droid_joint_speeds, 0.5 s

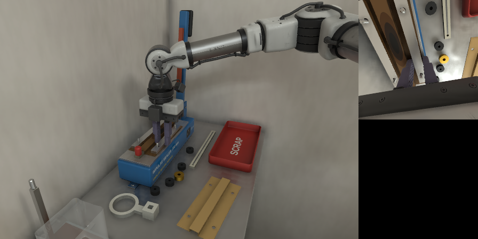R joints 42 100 -102 91 -80 78 115, 792 24 87, 0 0 -100, -93 -37 0, 20. Torso joints 688. Base. Camera 345 406 428, 64 -64 -43, -71 -71 0

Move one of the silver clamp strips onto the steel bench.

[0.05, -0.01, 0.00, -0.08, 0.00, 0.00, -0.12, 0.92, 0.000, 0.000, 0.000, 0.000]
